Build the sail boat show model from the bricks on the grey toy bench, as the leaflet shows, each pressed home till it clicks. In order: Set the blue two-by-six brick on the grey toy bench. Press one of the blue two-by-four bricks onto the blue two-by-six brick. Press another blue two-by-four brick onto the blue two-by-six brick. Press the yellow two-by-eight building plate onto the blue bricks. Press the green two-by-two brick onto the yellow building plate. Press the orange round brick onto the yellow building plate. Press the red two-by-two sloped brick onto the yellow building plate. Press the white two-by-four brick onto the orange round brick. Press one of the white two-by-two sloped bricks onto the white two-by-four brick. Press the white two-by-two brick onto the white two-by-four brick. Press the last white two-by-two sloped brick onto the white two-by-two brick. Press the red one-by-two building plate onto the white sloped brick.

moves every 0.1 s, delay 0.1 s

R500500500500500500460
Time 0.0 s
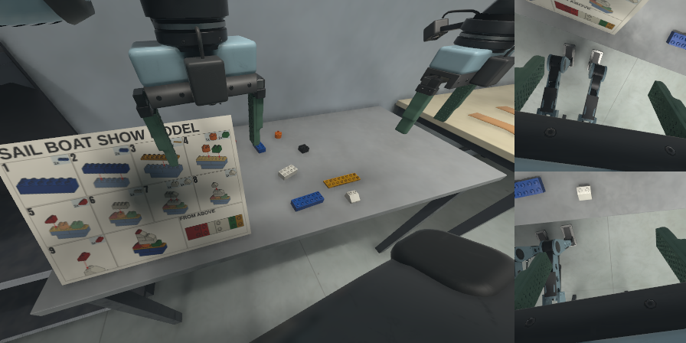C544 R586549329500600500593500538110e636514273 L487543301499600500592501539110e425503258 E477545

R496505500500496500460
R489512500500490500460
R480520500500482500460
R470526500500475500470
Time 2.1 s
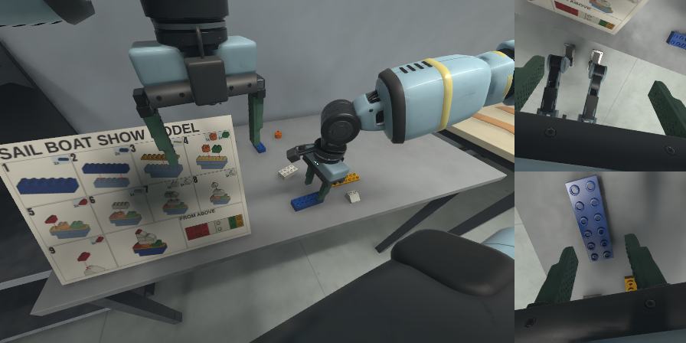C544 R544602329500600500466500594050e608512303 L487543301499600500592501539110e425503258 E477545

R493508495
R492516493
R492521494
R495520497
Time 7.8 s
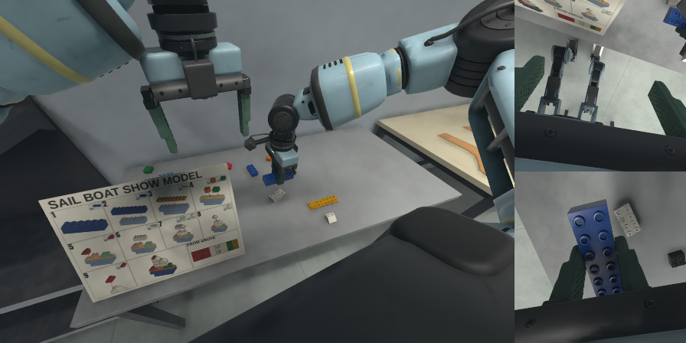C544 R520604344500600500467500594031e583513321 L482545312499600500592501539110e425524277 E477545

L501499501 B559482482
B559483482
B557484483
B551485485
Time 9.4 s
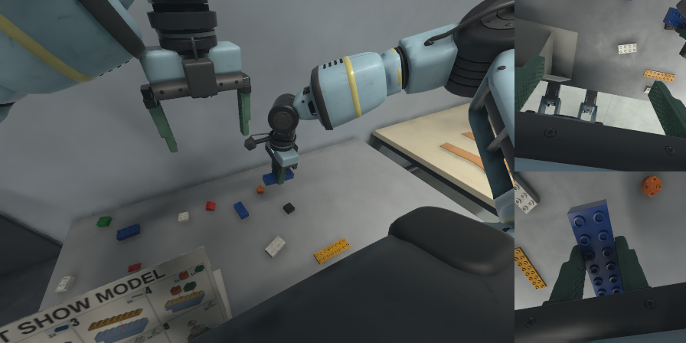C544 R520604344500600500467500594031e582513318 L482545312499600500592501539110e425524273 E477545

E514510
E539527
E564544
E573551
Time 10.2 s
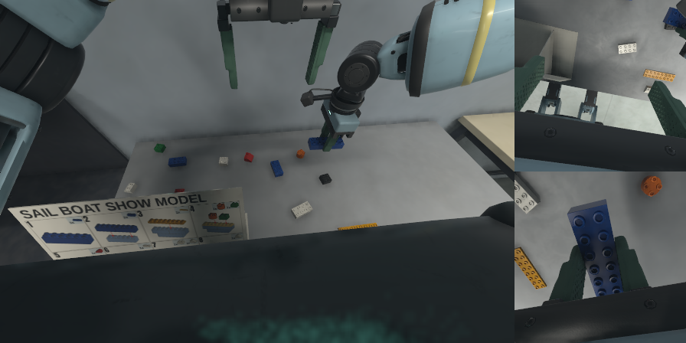C557 R555600334500600500498500600031e606509290 L509541316499600500600501508110e443519297 E495558

hold
hold
hold
L500501501500500500460
L497506506500500500460e496498500
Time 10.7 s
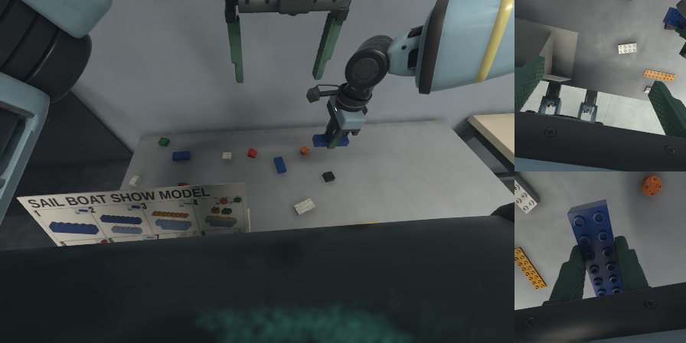C558 R556600334500600500499500600031e607509289 L510541316499600500600501507109e444519298 E496558

L494513513500500500460e490496499
L492521521500500500462e487494498
L490528525e487494499
L489536525e486498499
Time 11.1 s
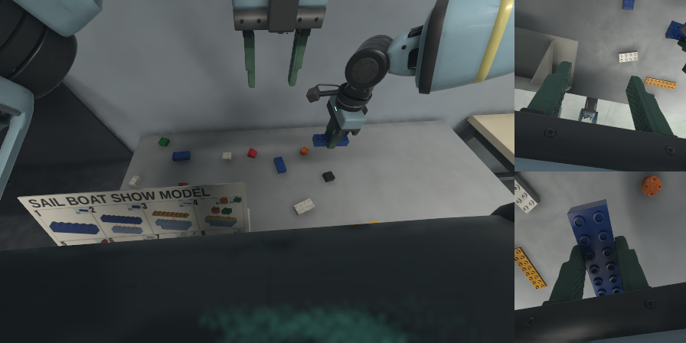C558 R556600334500600500499500600031e607509289 L507548323499600500600501507052e441518298 E496558

L487539524501500499500e487506502
L480531523
L474521521
L476512517
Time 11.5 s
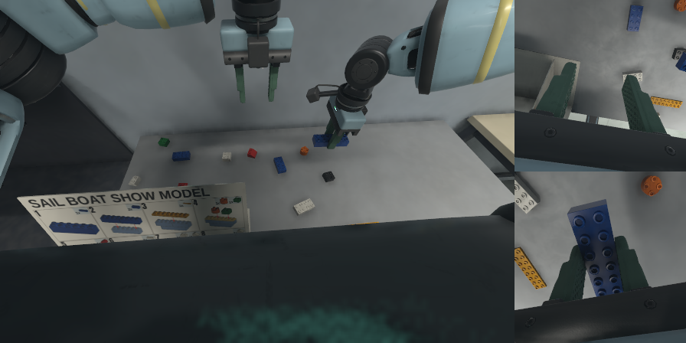C558 R556600334500600500499500600031e607509289 L498564335500600500600500507050e432522298 E496558

L482507512
L490504507
L495502504
hold
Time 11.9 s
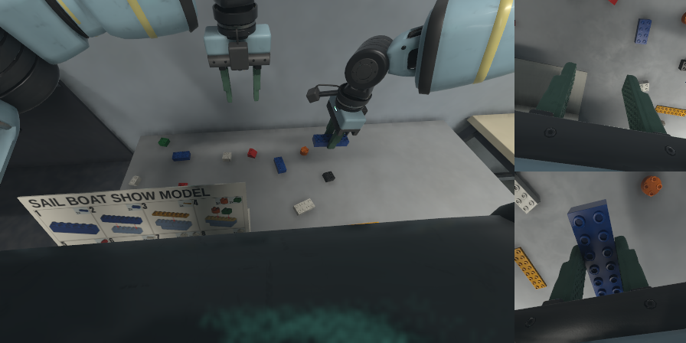C558 R556600334500600500499500600031e607509289 L493566339500600500600500507050e429524298 E496558

hold
L500500500
hold
R500501500 L500501500
R500508500499500500500e501508502 L500508500499500500500e501522506
R500518499e502518504 L500518500e502547511
R500525499e504524505 L500526501499500500500e504559513
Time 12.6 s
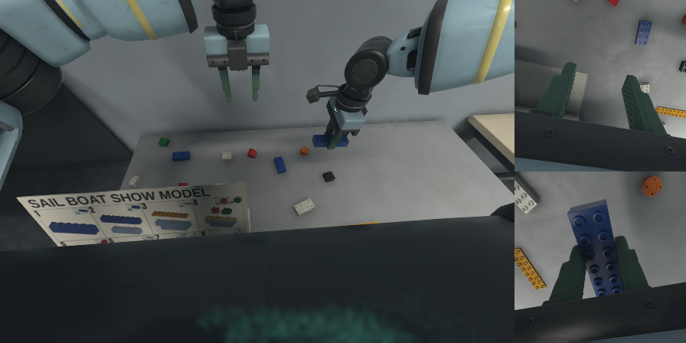C558 R556600334500600500499500600031e607509289 L493566338500600500600500507050e429526299 E496558

R500522501e503522504 L500523501e506555510
R500520500e502519503 L500520499e507549508
R500514500e502516500 L500514499e506537506
R501506501501500500500e503511498 L500506499501500500500e504519504
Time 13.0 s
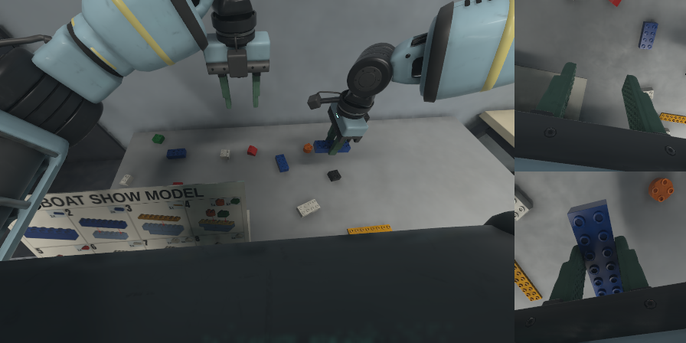C558 R556601329500600499499501600031e608509287 L493567334500600499600500507050e431540299 E496558

R500499501 L500499500
hold
hold
hold
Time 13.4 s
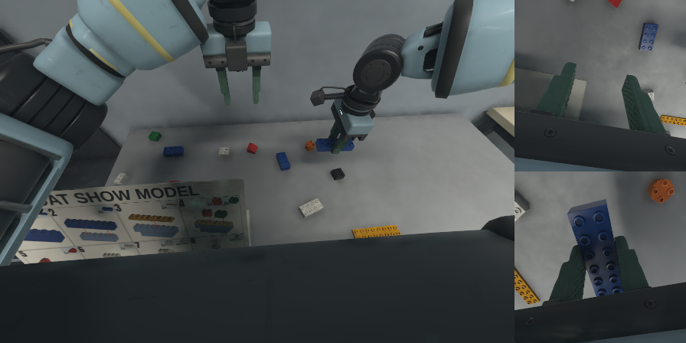C558 R556597328500600500499500600031e609507284 L493563332500600500600500507050e432540298 E496558

hold
B498502497
B495508489
B492515479
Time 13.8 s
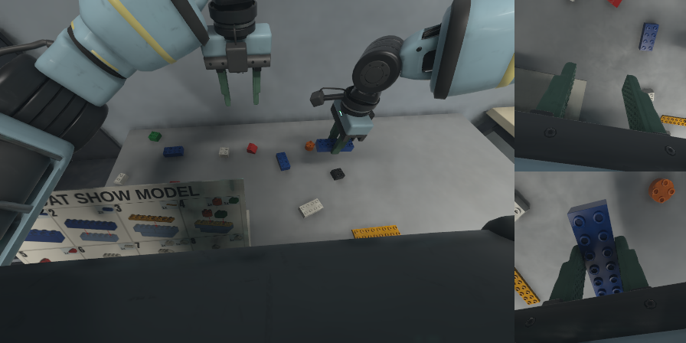C558 R556598327500600500499500600031e609507284 L493564332500600500600500507050e432541298 E496558

R499499498 B488522470
B485528463
B483532458
B483533457
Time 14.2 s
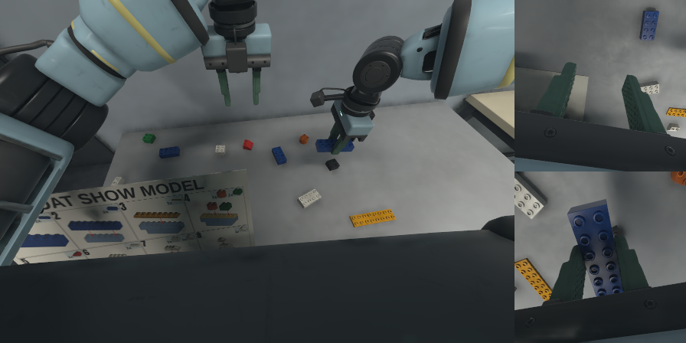C558 R556598327500600500499500600031e609507281 L493564332500600500600500507050e432541298 E496558

B484531458
B485528461
B487524467
B490518475
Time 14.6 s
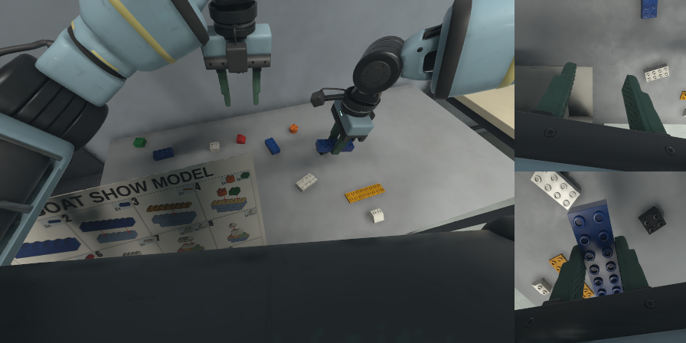C558 R557598327500600500499500600031e609507282 L493564332500600500600500507050e432541298 E496558

B494511485
hold
L502501501
hold
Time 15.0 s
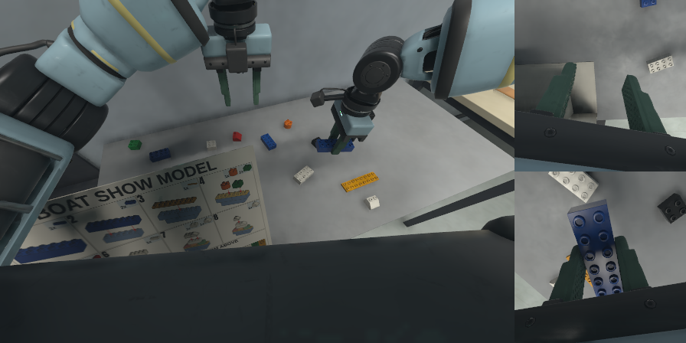C558 R557598327500600500499500600031e610507285 L493564332500600500600500507050e433541298 E496558

hold
hold
hold
hold
